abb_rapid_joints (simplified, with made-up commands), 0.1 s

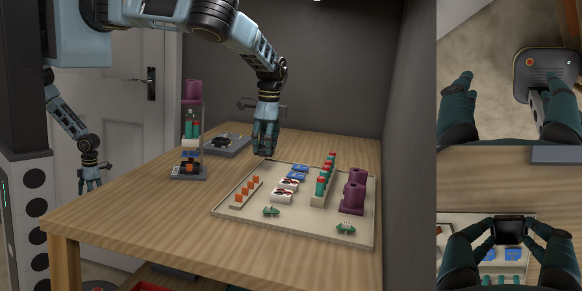R joints 87 77 -110 97 86 -67 -8, 428 -425 925, 0 0 -100, 87 49 0, 46, tips 19 -31 131, 19 31 131, -19 31 131, -19 -31 131. L joints -9 38 -56 78 -161 43 -41, 181 248 588, 0 0 -100, 0 -100 0, 112, tips 19 66 131, 19 -66 131, -19 -66 131, -19 66 131. Torso joints 791. Base. Camera -373 -1151 1224, 63 73 -27, 77 -64 5
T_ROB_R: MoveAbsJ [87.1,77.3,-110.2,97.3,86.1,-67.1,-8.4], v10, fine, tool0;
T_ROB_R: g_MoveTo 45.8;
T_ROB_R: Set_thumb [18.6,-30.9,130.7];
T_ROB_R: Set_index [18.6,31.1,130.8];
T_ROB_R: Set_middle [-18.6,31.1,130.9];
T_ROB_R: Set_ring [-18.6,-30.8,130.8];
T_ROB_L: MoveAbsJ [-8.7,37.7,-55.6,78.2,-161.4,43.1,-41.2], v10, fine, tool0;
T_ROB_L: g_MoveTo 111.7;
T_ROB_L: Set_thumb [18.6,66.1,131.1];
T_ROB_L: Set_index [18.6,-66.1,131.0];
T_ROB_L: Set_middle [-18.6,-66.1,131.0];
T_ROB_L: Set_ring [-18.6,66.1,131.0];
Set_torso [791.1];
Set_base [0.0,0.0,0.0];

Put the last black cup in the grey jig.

T_ROB_R: MoveAbsJ [89.0,67.6,-109.9,98.7,86.3,-69.4,2.4], v400, fine, tool0;
T_ROB_R: g_MoveTo 31.2;
T_ROB_R: Set_thumb [18.6,-21.0,129.0];
T_ROB_R: Set_index [18.6,14.3,127.1];
T_ROB_R: Set_middle [-18.6,14.3,127.2];
T_ROB_R: Set_ring [-18.6,-14.2,127.1];
T_ROB_L: MoveAbsJ [-8.6,37.6,-55.6,78.1,-161.3,43.0,-41.3], v10, fine, tool0;
Set_base [0.2,0.1,0.0];
